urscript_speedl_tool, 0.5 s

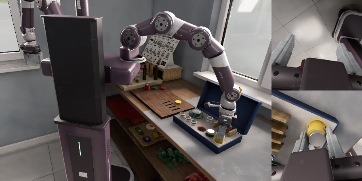R 426 564 732, 0 100 0, -42 0 -91, 40. L -662 387 1207, 0 100 0, 97 0 -22, 94. Base. Camera 645, 1 42 91, 100 -3 0

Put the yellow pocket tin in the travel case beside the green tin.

speedl(in_tool([0.000, -0.001, 0.048, 0.00, 0.00, 0.00]), a=5) # right
rq_move(252) # right
speedl(in_tool([0.000, -0.001, 0.000, 0.00, 0.00, 0.00]), a=5) # left
rq_move(0) # left
set_base([0.000, 0.000, 0.000])
